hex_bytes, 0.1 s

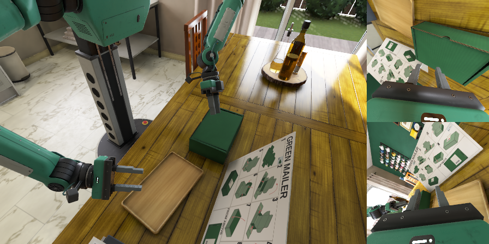R -124 525 291, 99 13 0, -10 75 -65, 40. L 134 531 598, 17 75 -63, 52 48 71, 40. Base. Camera 688, 1 70 71, 100 -1 0

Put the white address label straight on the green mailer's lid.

89C8967516D989D910A3E7CD82B8138778699B0A9B800800800
